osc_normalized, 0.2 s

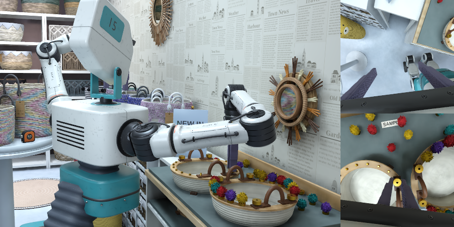R 400 -286 909, 0 0 -100, -66 -75 0, 24. L 327 296 1156, 0 0 -100, 0 -100 0, 128. Base. Camera -646 -1027 1274, 70 70 -14, 71 -70 2

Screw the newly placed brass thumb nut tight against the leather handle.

[-0.006, -0.003, 0.000, 0.000, 0.001, -0.671, 1.00, 0.000, 0.000, 0.000, 0.000, 0.000, 0.000, -1.00, 0.000, 0.000, 0.000]
